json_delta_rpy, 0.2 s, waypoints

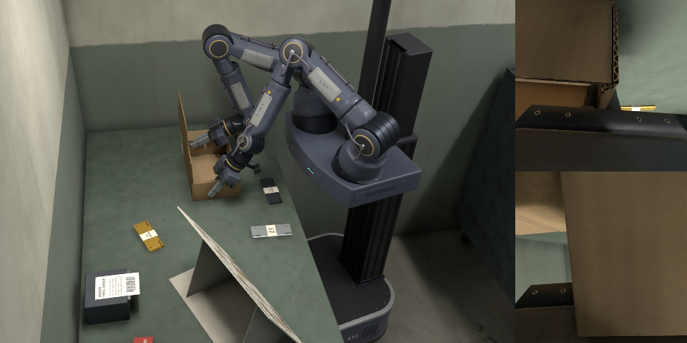R 454 -298 57, 88 -20 -43, 22 98 0, 2. L 476 -59 31, 55 -11 -83, 20 98 0, 8. Base. Camera 977 1317 1307, -34 -70 -63, -91 41 4

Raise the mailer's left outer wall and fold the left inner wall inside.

{"right": {"position": {"x": 2.1, "y": 0.5, "z": 0.4}, "rotation": {"roll": -0.4, "pitch": -1.6, "yaw": 0.4}, "grip": 0.00}, "left": {"position": {"x": 0.5, "y": -0.6, "z": -13.7}, "rotation": {"roll": -0.5, "pitch": -0.9, "yaw": -0.9}, "grip": 0.21}, "base": {"forward": 0.0, "left": -0.1, "turn_left": 0.0}}
